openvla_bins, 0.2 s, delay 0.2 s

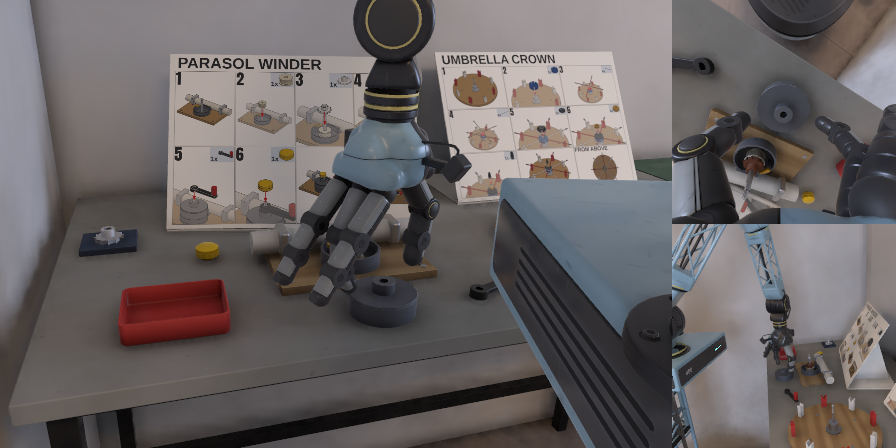R 55 46 698, -2 93 37, -73 23 -64, 89, tips 0 -58 176, 30 125 157, 0 54 178, -30 124 157. Camera 1139, 2 -93 -36

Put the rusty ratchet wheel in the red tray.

125 119 137 128 128 128 101 128 132 126 128 128 128 128 122 119 128 128 128
